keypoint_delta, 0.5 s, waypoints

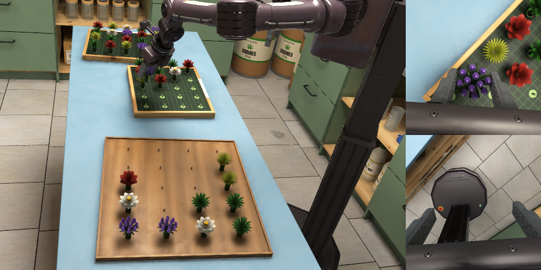R 354 575 1515, 0 100 0, 42 0 91, 110. L -99 662 1271, -33 91 26, 62 0 78, 45. Base. Camera 780, 8 57 82, 99 -14 0

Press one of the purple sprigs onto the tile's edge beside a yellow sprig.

R500500499 L498532501492500491508500511 B500500500
